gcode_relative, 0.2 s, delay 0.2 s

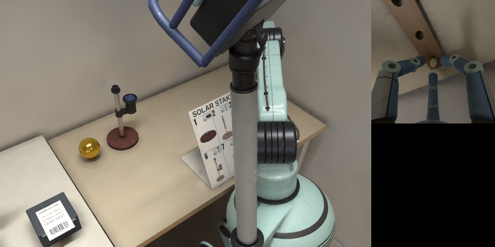R 353 -559 59, 0 0 -100, 35 -94 0, 32, tips 0 -24 146, 21 12 146, -21 12 146. Base. Camera -309 697 1020, 49 -56 -67, -75 -66 2

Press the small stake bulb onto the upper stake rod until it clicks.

G91 G1 X0.0 Y0.2 Z-0.9 A0.0 B0.0 C0.0 S6.3
M100 (thumb) 0.0 2.1 0.0
M100 (index) -2.2 -1.4 0.0
M100 (middle) 2.5 -0.9 0.0
